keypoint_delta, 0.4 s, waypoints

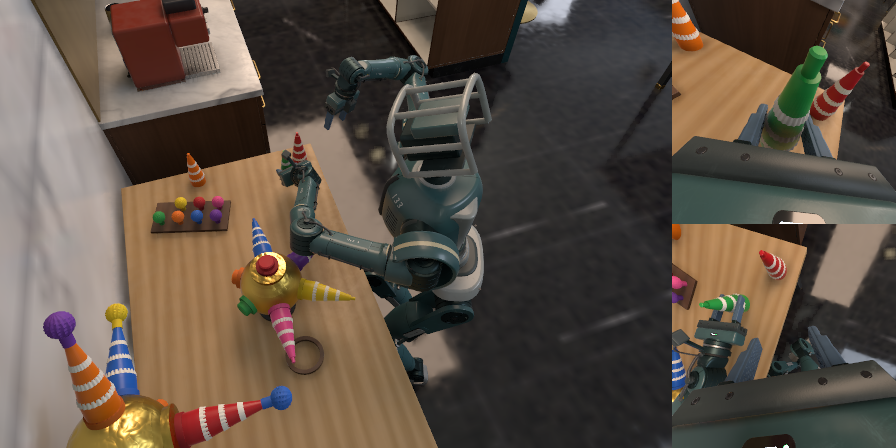R -15 1064 1192, -25 97 4, 65 14 75, 66. L -190 1228 1129, -45 54 71, 84 -2 55, 45. Base. Camera 1334, -1 81 59, 100 1 0

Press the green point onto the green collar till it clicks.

R500500500 L448417376516499503542539497 B500500500
